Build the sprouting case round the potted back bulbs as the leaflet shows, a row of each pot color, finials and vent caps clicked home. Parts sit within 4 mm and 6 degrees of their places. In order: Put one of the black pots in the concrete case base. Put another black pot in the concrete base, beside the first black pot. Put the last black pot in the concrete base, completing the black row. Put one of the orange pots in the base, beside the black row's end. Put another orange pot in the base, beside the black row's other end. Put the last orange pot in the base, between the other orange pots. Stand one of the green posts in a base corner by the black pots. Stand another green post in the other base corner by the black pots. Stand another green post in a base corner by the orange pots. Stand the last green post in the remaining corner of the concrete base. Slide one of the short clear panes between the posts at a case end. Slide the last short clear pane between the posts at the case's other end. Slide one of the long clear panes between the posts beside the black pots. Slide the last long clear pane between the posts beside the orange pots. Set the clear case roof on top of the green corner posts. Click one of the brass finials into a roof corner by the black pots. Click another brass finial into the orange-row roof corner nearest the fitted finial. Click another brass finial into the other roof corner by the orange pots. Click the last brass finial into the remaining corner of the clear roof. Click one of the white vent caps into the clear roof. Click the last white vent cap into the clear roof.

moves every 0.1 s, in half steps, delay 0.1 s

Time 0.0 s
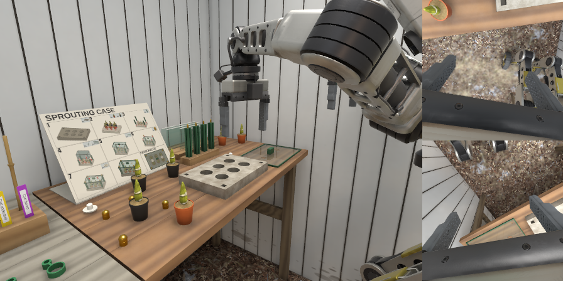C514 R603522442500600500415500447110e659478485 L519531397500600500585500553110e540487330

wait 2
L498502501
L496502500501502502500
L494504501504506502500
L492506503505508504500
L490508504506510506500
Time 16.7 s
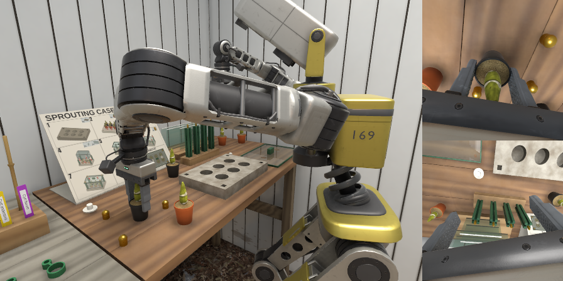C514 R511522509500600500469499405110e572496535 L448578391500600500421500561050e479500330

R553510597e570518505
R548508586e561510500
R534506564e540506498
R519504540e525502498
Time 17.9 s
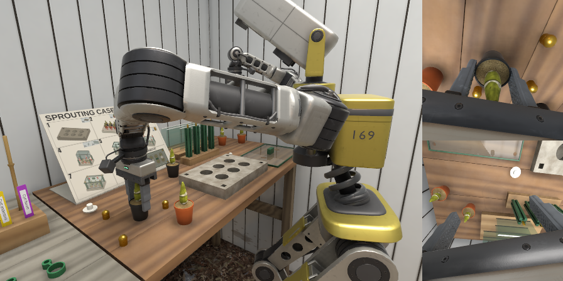C514 R525524535500600500469500405110e590501537 L448577391500600500421500561050e479499330

L526436535
L549446564
L567464589e490464563
L577480604
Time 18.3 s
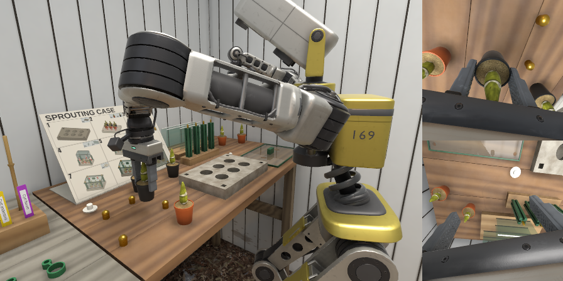C514 R525524535500600500469500405110e590501537 L454566399500600501421500561050e480494333

L579488608
L580492605
L580492605e500482600
L579494608e506484606
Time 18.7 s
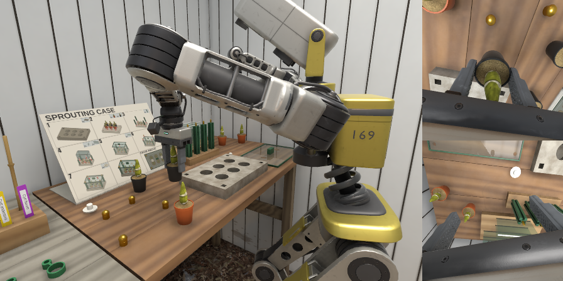C514 R525524535500600500469500405110e590501537 L471563421500600500421500561050e477488352

L577496604e514490607
L567506591
L555516572
L532524545
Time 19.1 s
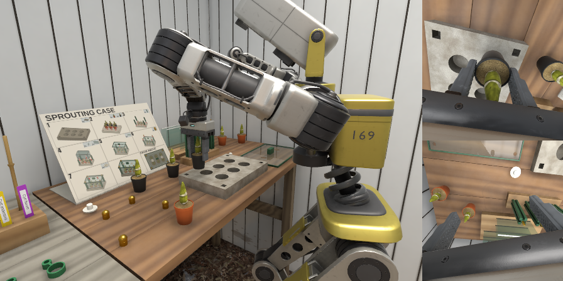C514 R525524535500600500469500405110e590501537 L489563445500600500421500561050e480487378

L512526519
L502516504
hold
hold
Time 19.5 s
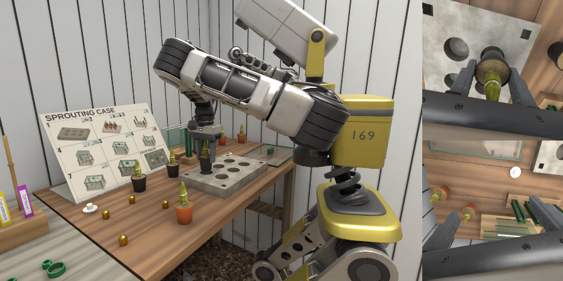C514 R525524535500600500469500405110e590501537 L492567449500600500421500561050e481489381

L499514498
L499528498
L500538500
L500538500
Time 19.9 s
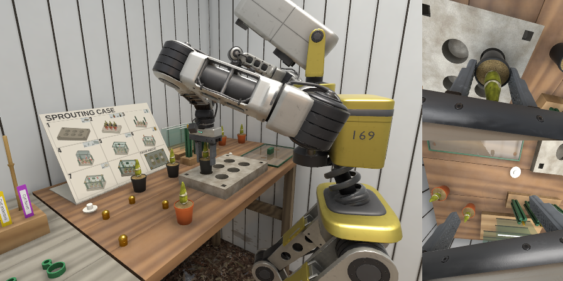C514 R525524535500600500469500405110e590501537 L492570449500600500421500561050e480490382

L500530500
L500518500
L500510500
hold
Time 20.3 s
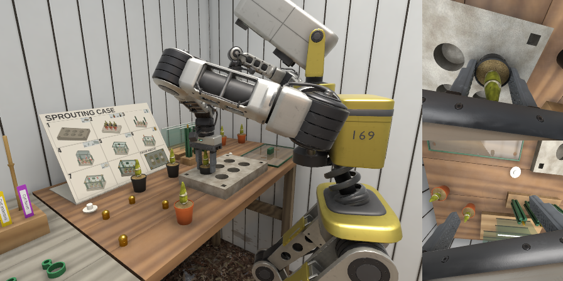C514 R525524535500600500469500405110e590501537 L492576449500600500421500561050e479494383

L500500500
hold
L500500500500500500514
hold
hold
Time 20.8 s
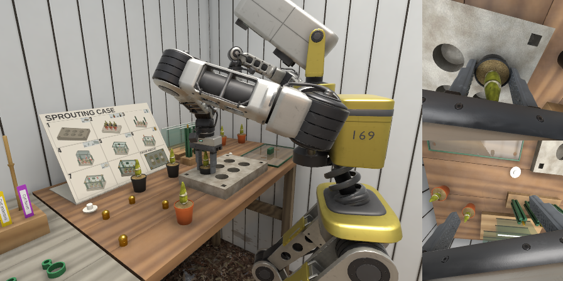C514 R525524535500600500469500405110e590501537 L492577449500600500421500561063e479494383

hold
L500498500
L500486500
L500468500
L500440500
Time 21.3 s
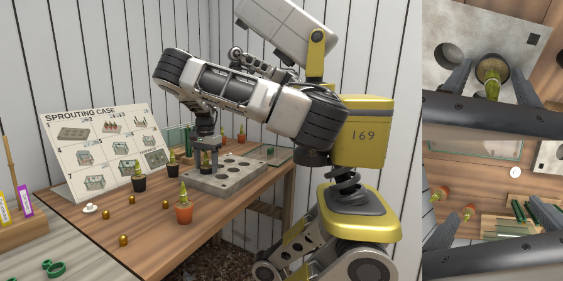C514 R525524535500600500469500405110e590501537 L492574449500600500421500561064e480492382

L500416500
L499412498e515454485
L495426498
L475446493
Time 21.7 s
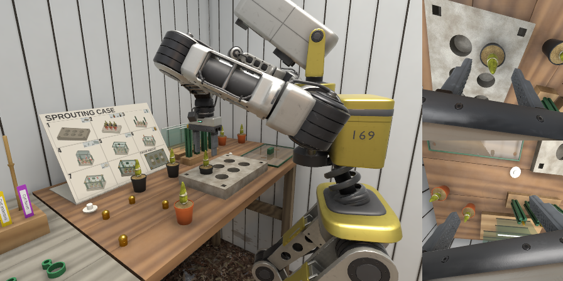C514 R525524535500600500469500405110e590501537 L491558448500600500421500561064e481486379

L451462486
L421478478
L396492471500500500503
L381500466
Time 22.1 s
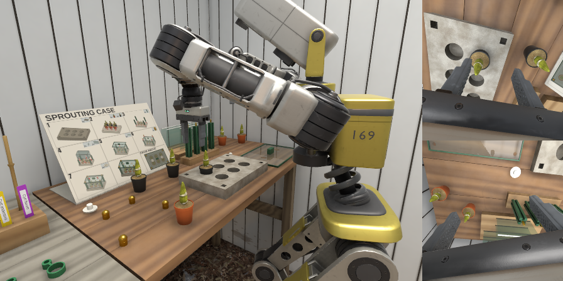C514 R525524535500600500469500405110e590501537 L479551445500600500421500561066e481484374

L378502465498500501503
L380502464
L381504466501500502504
L391510470
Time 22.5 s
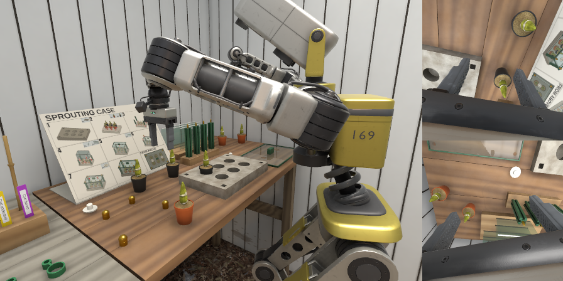C514 R525524535500600500469500405110e590501537 L453551438501600500421501561074e477490370

L408518474
L441524484
L471524493
L491516499
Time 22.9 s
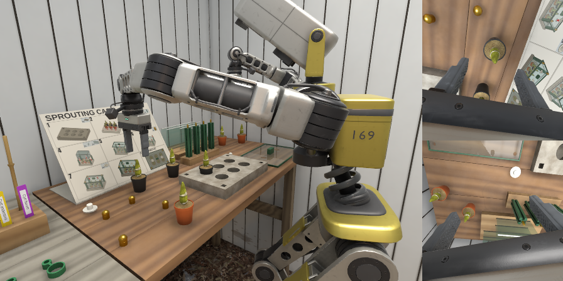C514 R525524535500600500469500405110e590501537 L436555433501600500421500561074e475497372

hold
hold
hold
L500512500
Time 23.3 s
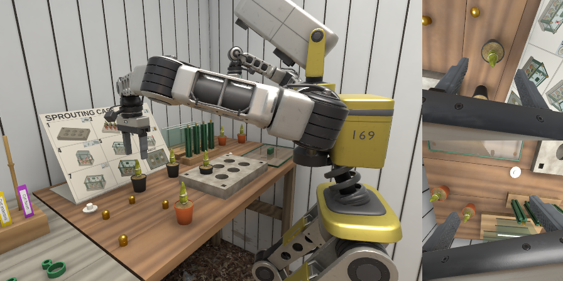C514 R525524535500600500469500405110e590501537 L436556433500600500421500561074e475498372

L500530500e498506501
L500556500
L500572500
L500576500
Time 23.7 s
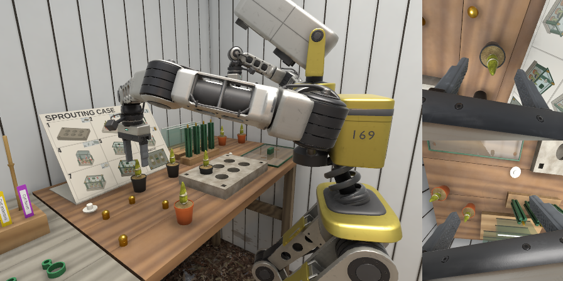C514 R525524535500600500469500405110e590501537 L436565433500600500421500561074e475500372

L500564500
L500546500
L500532500
L500516500
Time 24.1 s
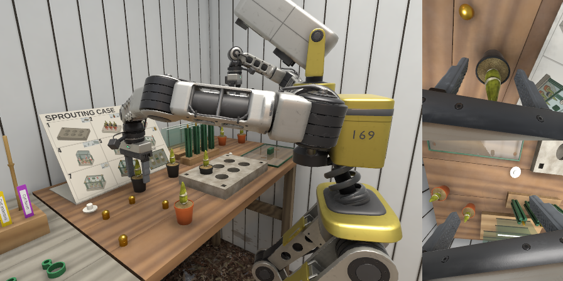C514 R525524535500600500469500405110e590501537 L435577433500600500421500561074e473507373

hold
L500500500
L500500500500500500472
hold
hold
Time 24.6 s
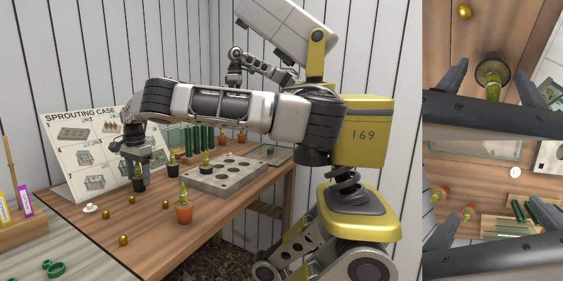C514 R525524535500600500469500405110e590501537 L436579433500600500421500561062e473508373

L500500500500500500493
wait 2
L501486502
L505470502
L527452512
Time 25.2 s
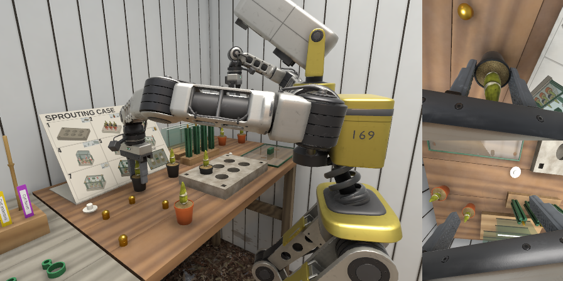C514 R525524535500600500469500405110e590501537 L436577433500600500421500561050e473507373

L551444522
L576438535
L593438545
L604442549e520446522
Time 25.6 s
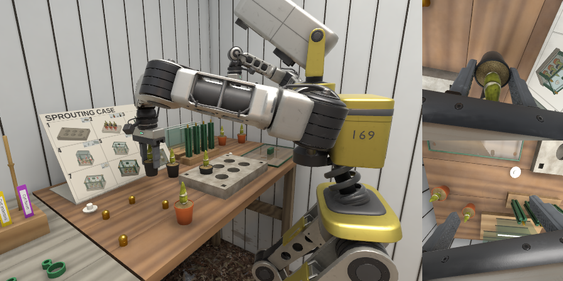C514 R525524535500600500469500405110e590501537 L448565438500600501421499561050e475499372

L606444548
L606444548
L606444548
L606446548
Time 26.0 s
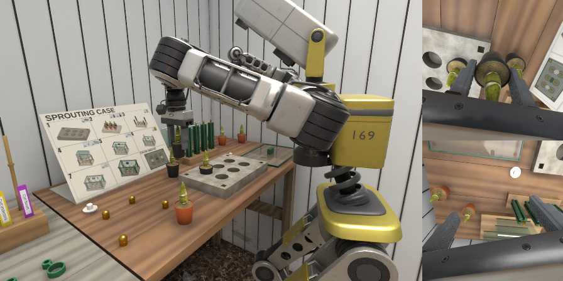C514 R525524535500600500469500405110e590501537 L471553449500600500421499561050e479489377

L606450548
L597466543
L585490540
L568530532
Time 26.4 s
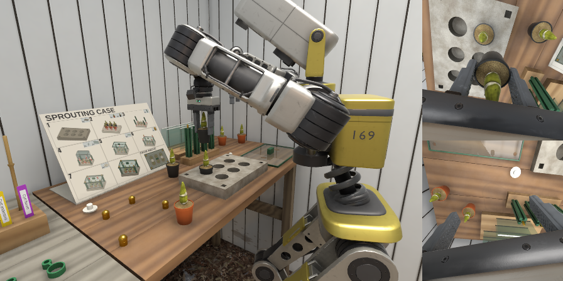C514 R525524535500600500469500405110e590501537 L492544459499600500421500561050e486482386

L552564525
L533588516e503528533
L517594510
L508576503500500500500
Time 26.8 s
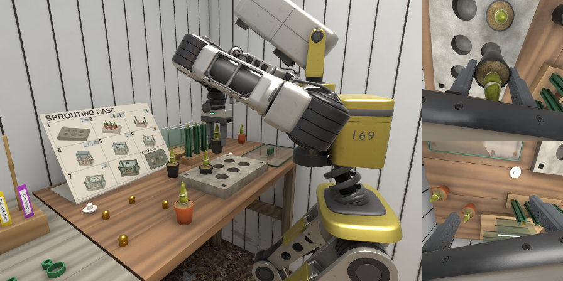C514 R525524535500600500469500405110e590502537 L503561464500600500421500561050e488487395

L502548499
L500522500
L500506500
hold
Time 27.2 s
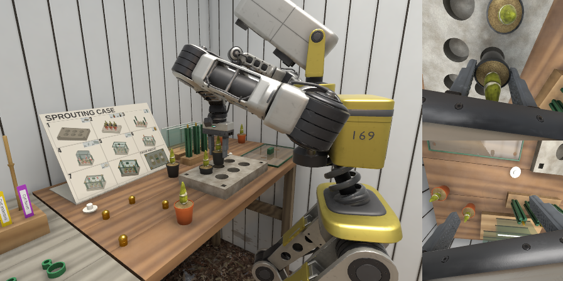C514 R525524535500600500469500405110e590502537 L503567464500600500421500561050e488490397

hold
hold
L499512498
L499526498
L500538500
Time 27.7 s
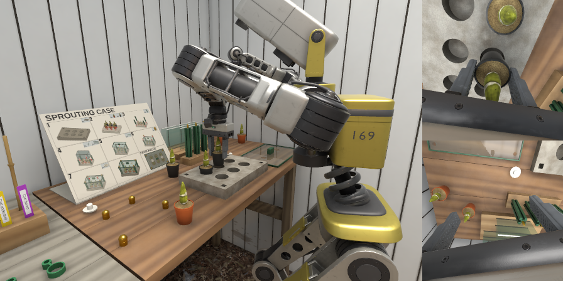C514 R525524535500600500469500405110e590502537 L503569463500600500421500561050e488490397

L500540500
L500530500
L500518500
L500508500
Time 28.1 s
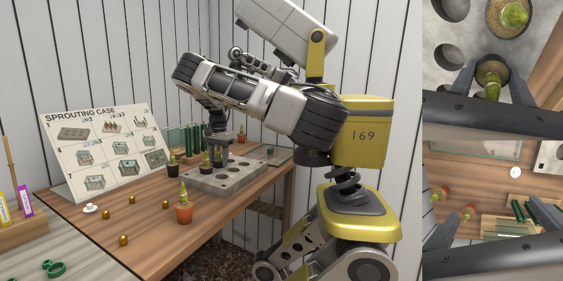C514 R525524535500600500469500405110e590502537 L503576463500600500421500561050e487494398

hold
hold
L500500500500500500514
hold
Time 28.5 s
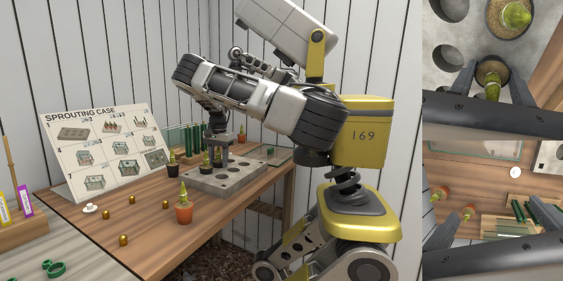C514 R525524535500600500469500405110e590502537 L503577463500600500421500561051e487495398

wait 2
L500498500
L500486500
L500466500
L500436500
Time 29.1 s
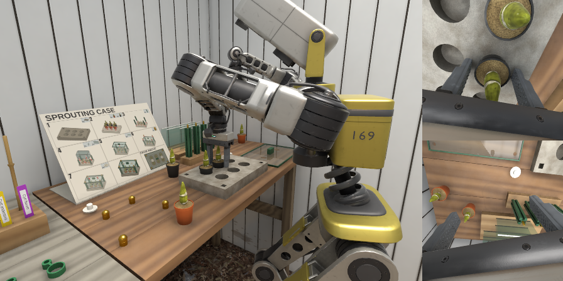C514 R525524535500600500469500405110e590502537 L503576463500600500420500561064e487494398

L500414500
L500412500
L495424498501500497500
L473444498503500497500
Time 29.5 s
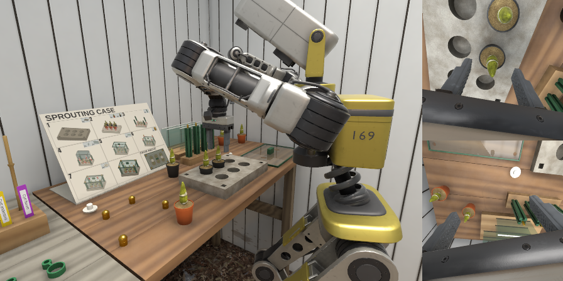C514 R525524535500600500469500405110e590502537 L503558463500600500421500561064e488485394

L445464498505500496500e486496473
L413482496508500492500e478510468
L388494494511500491505
L377500492511500491500
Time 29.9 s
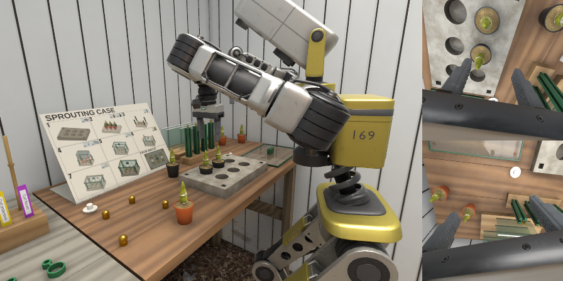C514 R525524535500600500469500405110e590501537 L492551463503600504421500561064e485486389

L377504492512500493505
L391510495510500493500
L409516496508500494500
L440522497507500497500
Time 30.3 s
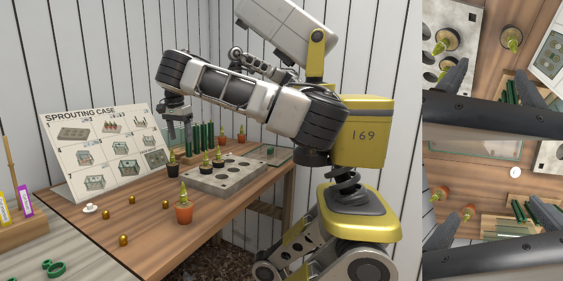C514 R525524535500600500469500405110e590501537 L464552461511599513421501561074e479497385

L471524499
L492516501
L498506501500498500500
hold
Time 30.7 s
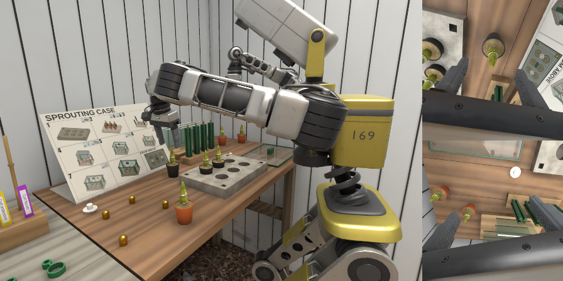C514 R525524535500600500469500405110e590501537 L458556461512598516421500561074e478500385

hold
L503512501
L503530503
L504556505
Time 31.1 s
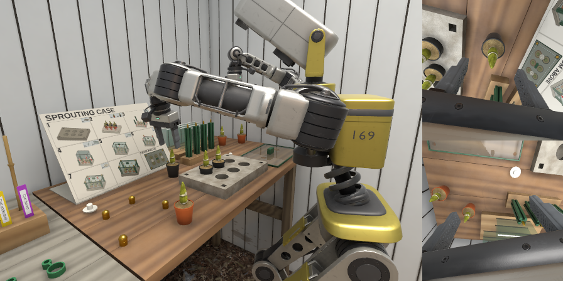C514 R525524535500600500469500405110e590501537 L458557461512598516420500560074e478500385

L505572507
L505574507
L504564505
L503550503
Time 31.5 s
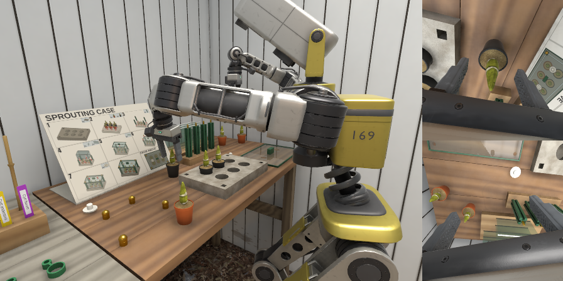C514 R525524535500600500469500405110e590501537 L459570462512598516420500560074e477507386

L503532503
L501516502
hold
hold
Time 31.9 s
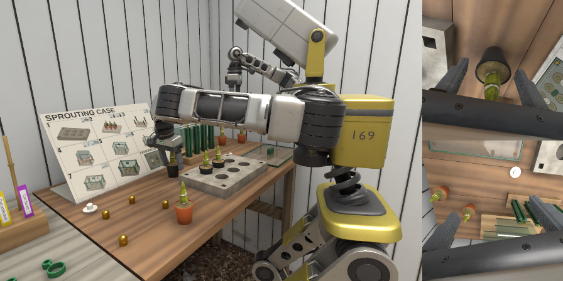C514 R525524535500600500469500405110e590501537 L460578463512598516420500560074e477511387

L500500500500500500472
hold
hold
hold
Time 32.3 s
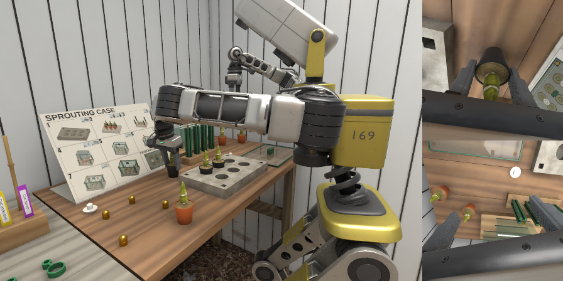C514 R525524535500600500469500405110e590501537 L460578463512598516420500560050e477511387

hold
L500500500500500500493
L500500500500500500504
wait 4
L500486500
L503474503
L516464517
L533462536e516472528
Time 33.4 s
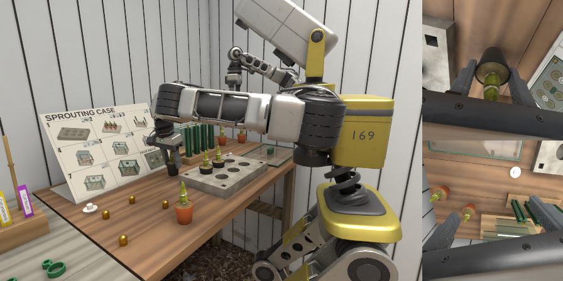C514 R525524535500600500469500405110e590501537 L460576463512598516420500560050e477510387

L551466558
L569472575
L587476576
L596478567
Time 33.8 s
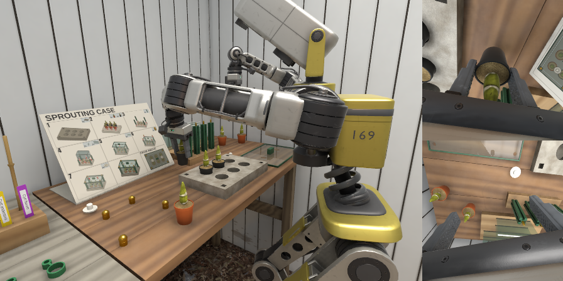C514 R525524535500600500469500405110e590501537 L470569474512598516420500560050e483505397

L606480544
L615480518
L615482494
L611488479
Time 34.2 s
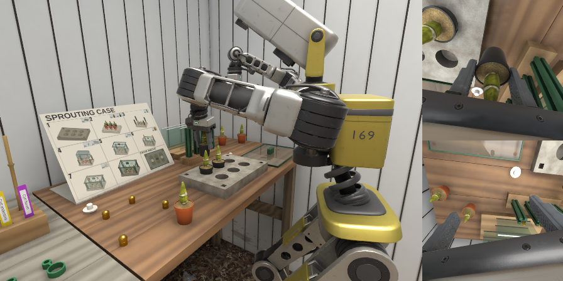C514 R525524535500600500469500405110e590501537 L493564484512598516420500560050e489501404

L592500476
L570510481
L541520489
L515522496e503498503
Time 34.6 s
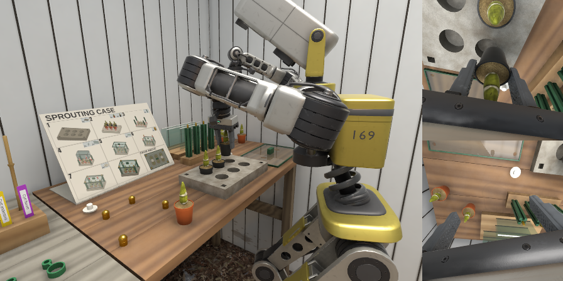C514 R525524535500600500469500405110e590501537 L514564479512598516420500560050e490495403

L504514498e501502502
L500504500
hold
hold
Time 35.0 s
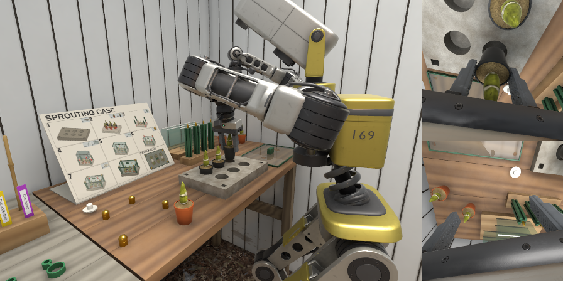C514 R525524535500600500469500405110e590501537 L515567479512598516420500560050e490495403

L497514499
L495528498
L497538499
L500538500
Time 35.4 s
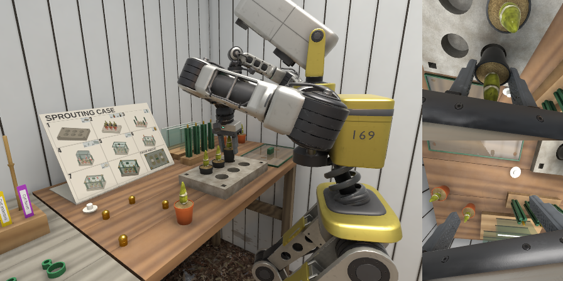C514 R525524535500600500469500405110e590501537 L514571479512598516420500560050e489498403

L500530500
L500520500
hold
hold
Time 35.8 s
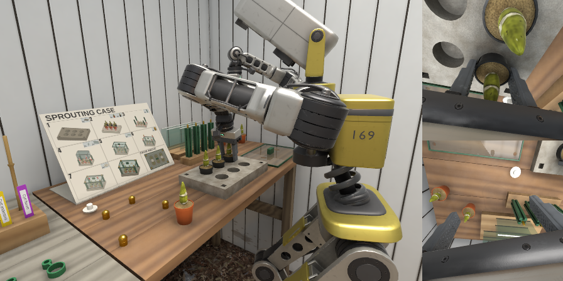C514 R525524535500600500469500405110e590501537 L514577479512598516420500560050e489500404

hold
R497492503501506502500 L500500500500500500514
R495488509502514504500
R489500524504528509500
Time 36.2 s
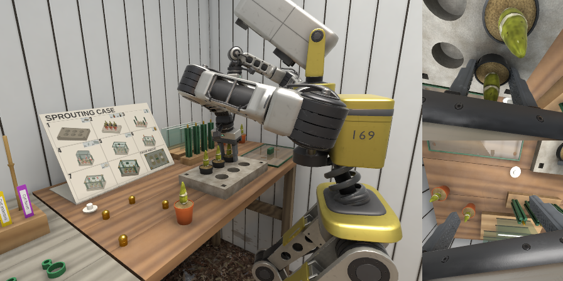C514 R525524535500600500467500406110e590501537 L514577479512598516420500560063e489500404

R481518541506542513500 L500498500
R474542557508554514500 L499486498
R471558565511560515489 L497466497
R471566569514562513500 L496434495
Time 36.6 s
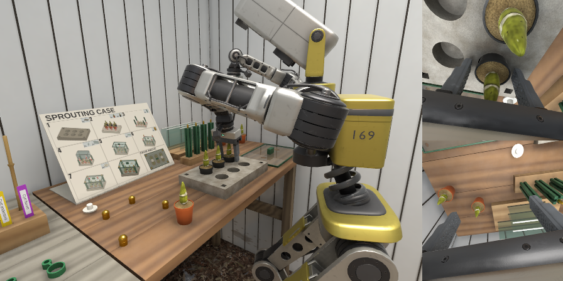C514 R521527543492600505442500419110e590503537 L514575479512598516420500560064e489500404

R469568570516562513476 L495410493
R472568571518562512500e492500501 L494414492
R474566570517560510491e481496502 L493430488
R477562558516552506500e477502503 L487444469498500501500e495464469
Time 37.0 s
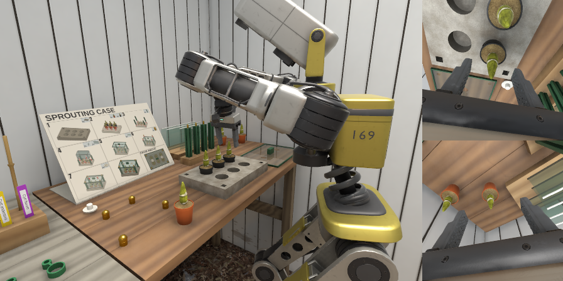C514 R514543560490597523409500459075e589505538 L513557477512598516420500560064e489490399

R484560544515542504500 L478454444496500502500e487462449
R491544525511528504500 L465460415494500502500
R496530511505516502500 L458464392495502504500
R499516503503508501500 L452468379495502504500
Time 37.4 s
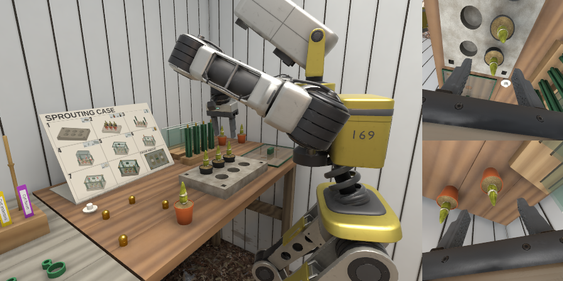C514 R511554568495594533401500483075e585506538 L508549466511598514420500560064e486484389

L451474377493500503500
R500500500 L451476375493500503500e490486385
L451474375493500503500
L449474376493500505500
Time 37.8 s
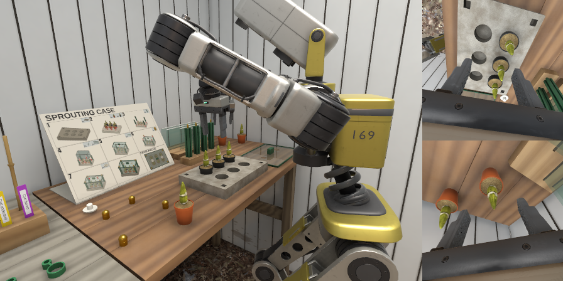C514 R511556568495594534401500487075e585507538 L498542440508599511421500561064e481480364

L450476378493500505500
L450476378493500503500e523510388
L451474375491500504500
L451474375491500504500
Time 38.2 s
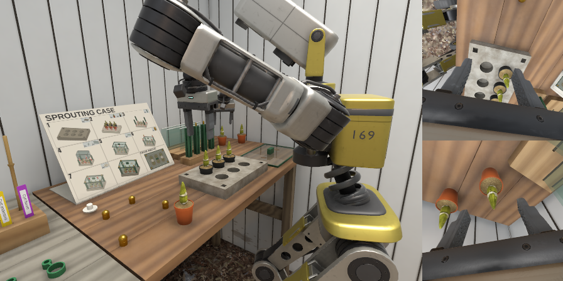C514 R511556568495594534401500487075e585507538 L488537414505600507421499561064e484481338

L450478378493500505500
L453488385493500505500e538532416
L459496400493500503500e536528432
L470506430494500502500
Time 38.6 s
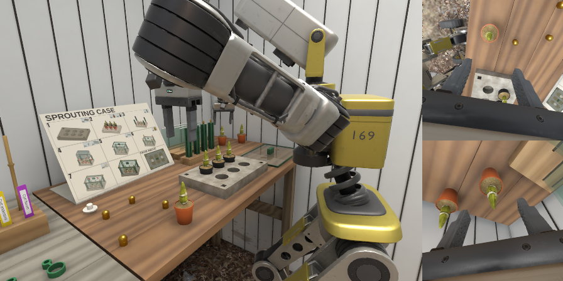C514 R511556568495594534401500487075e585507538 L478532388501600503421499561064e492488317

L483514461
L493512483496500502500
hold
hold
